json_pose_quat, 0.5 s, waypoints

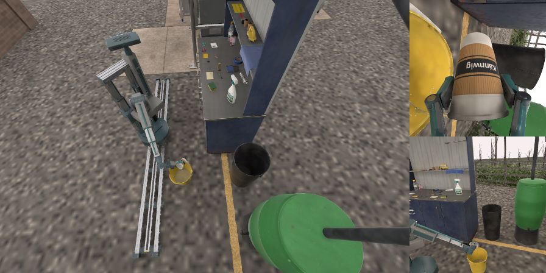R 718 -182 396, 57 70 -43, 18 41 90, 73. Base. Camera 1338 -498 2069, -32 39 -86, 80 60 -2
{"arm": {"position": [0.718, -0.182, 0.396], "rotation": [0.207, 0.235, 0.812, 0.492], "gripper": 0.073}, "base": [0.000, 0.000, 0.000]}

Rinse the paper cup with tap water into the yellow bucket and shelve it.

{"arm": {"position": [0.718, -0.187, 0.398], "rotation": [0.155, 0.272, 0.741, 0.594], "gripper": 0.072}}
